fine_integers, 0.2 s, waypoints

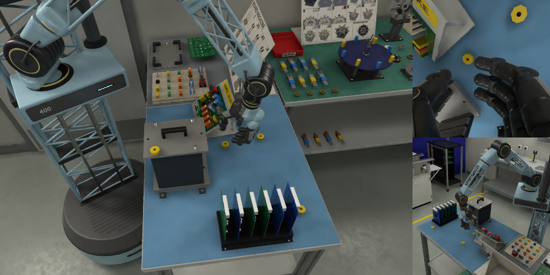R 490 499 98, -18 -10 -98, 87 45 -20, 39, tips 0 -65 176, 30 -2 169, 0 -2 169, -30 -2 169. Base. Camera 1076 29 928, -58 33 -75, 53 85 -4
48973,49907,9850,-15737,-25852,2709,3936,0,-6482,17559,3034,-215,16876,0,-217,16860,-3034,-171,16872,0,0,0

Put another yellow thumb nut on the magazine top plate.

48831,50082,9210,-15359,-26084,2614,3934,0,-6494,17551,3034,-182,16928,0,-206,16856,-3034,-181,16871,-15,0,6
